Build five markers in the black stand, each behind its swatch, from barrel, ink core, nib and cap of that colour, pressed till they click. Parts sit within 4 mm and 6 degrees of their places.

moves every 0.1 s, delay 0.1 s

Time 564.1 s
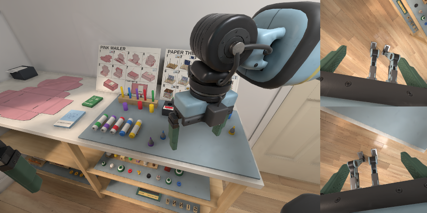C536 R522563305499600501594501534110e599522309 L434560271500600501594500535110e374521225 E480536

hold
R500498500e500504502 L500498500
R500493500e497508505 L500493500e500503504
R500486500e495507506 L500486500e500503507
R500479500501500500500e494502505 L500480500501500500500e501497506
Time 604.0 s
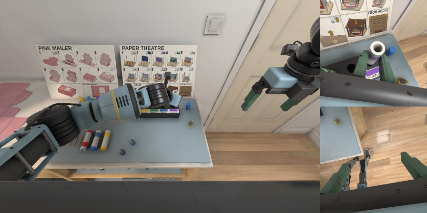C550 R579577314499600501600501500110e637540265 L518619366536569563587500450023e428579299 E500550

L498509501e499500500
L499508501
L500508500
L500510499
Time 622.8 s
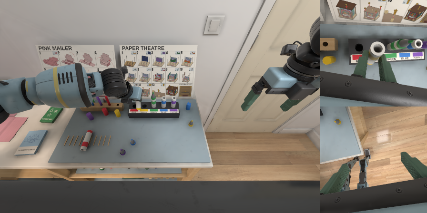C550 R579577314499600501600501500110e637541266 L474615361518584551597493476023e397555297 E500550

L509514512518501500500e506519500
L505510506512501500500
hold
hold
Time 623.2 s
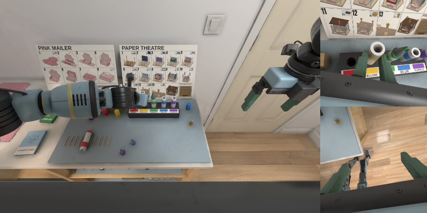C550 R579577314499600501600501500110e637540265 L479619366519570569597500474023e400561297 E500550

hold
L499503501
L499505501
L499507500
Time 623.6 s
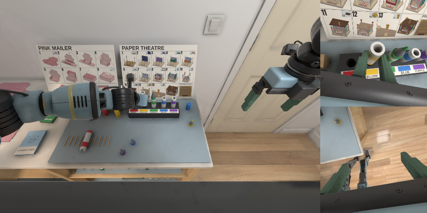C550 R579577314499600501600501500110e637540265 L479620366519570569597500474023e400562297 E500550

L500507500
L500509500
L500509500
L500507500
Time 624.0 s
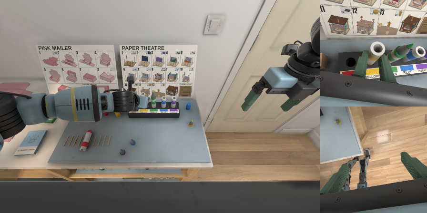C550 R579577314499600501600501500110e637540265 L479624366519570569597500474023e401565296 E500550

L500502500
hold
hold
L500506500
L500513500
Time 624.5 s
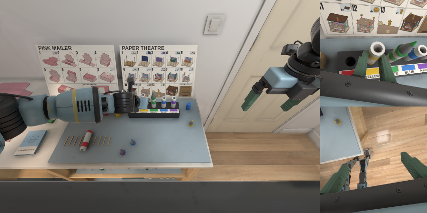C550 R579577314499600501600501500110e637540265 L479624366519570569597500474023e401565296 E500550

L500514500
L500510500500500500513
L500505500
hold
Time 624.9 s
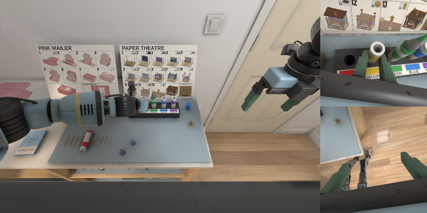C550 R579577314499600501600501500110e637540265 L479629366519570569596500474025e402568296 E500550

hold
L500498498e499496501
L497490490e493492499
L493480481500500501497e485488495
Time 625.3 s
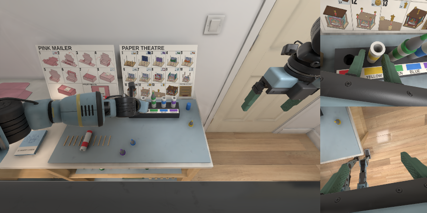C550 R579577314499600501600501500110e637540265 L479630366519570569596500474036e402568296 E500550

L487473474501503505500e479482493
L479472471502507510500
L470481469502509513500
L463490469502509514500
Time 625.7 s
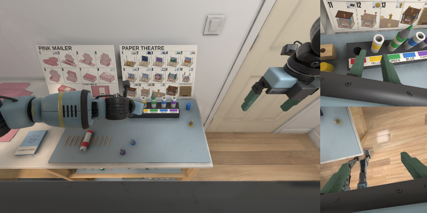C550 R579577314499600501600501500110e637541265 L473620356517570570595508469033e393561293 E500550

L459498469502509514500e467486476
L458502471502509513500e468488474
L459506473501509513500e471491472
L463509477501510514500e475494474
